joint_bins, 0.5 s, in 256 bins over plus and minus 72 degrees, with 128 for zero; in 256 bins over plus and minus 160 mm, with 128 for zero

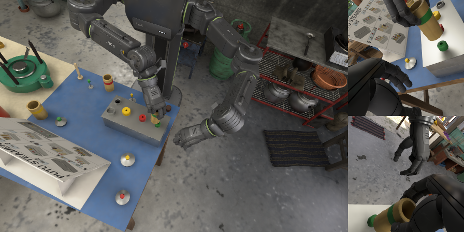R joints 100 -3 -93 69 84 -56 27, 547 184 193, 0 -1 -100, 65 76 0, 30, tips 13 18 104, 20 61 105, 5 61 105, -9 35 47, -18 35 43. L joints 93 52 -92 63 122 -71 -60, 605 321 152, 0 0 -100, -42 91 0, 32, tips 13 -17 105, 20 -62 105, 5 -62 105, -8 -34 56, -18 -33 50. Torso joints 636. Base. Camera 929 285 805, -53 -5 -84, -30 94 14

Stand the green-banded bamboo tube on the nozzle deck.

127 127 128 128 127 129 127 48 128 128 128 128 128 128 128 128 128 128 128 128 128 128 128 128 128 128 128 128 128 128 102 128 128 128 128 128 128 128 128 128 128 128 128 128 128 128 128 128 128 128
